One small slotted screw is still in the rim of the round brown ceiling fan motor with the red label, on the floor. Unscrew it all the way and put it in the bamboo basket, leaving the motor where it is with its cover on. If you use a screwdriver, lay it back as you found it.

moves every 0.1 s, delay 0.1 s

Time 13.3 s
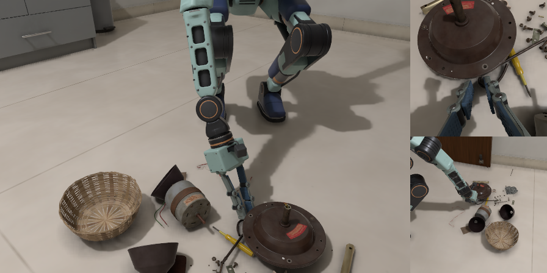C532 R527647406534586461429496430023e497508473

R502505497e516502491
R501506499e515502493
R502506500e513503495
Re509504497
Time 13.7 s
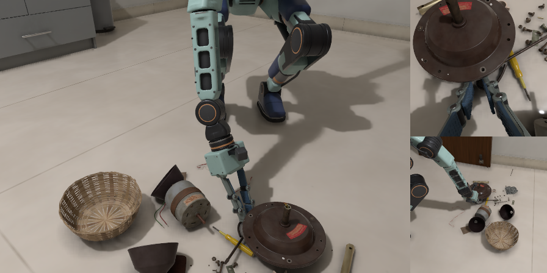C532 R527648404533585460429495430022e502509470

hold
hold
R504502503
R504500503
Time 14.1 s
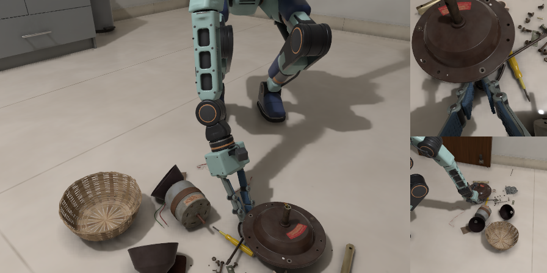C532 R527648404533585460429494430022e503508469

R504499502
hold
R502501500
R501503500
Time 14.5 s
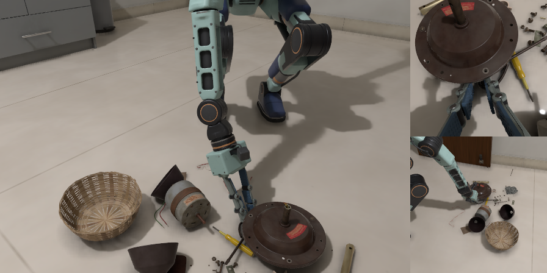C532 R528648405533586461429495430023e503508469

R501504500
R501505501
hold
R502505503
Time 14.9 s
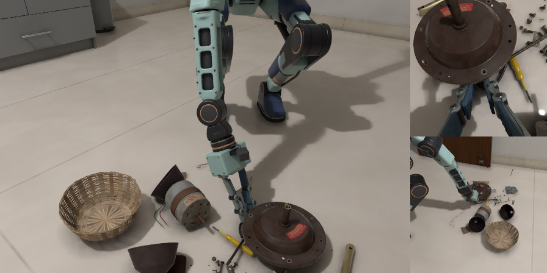C532 R528648404533585460429495430022e504508469

hold
hold
R502505504
R501504506
R498504510
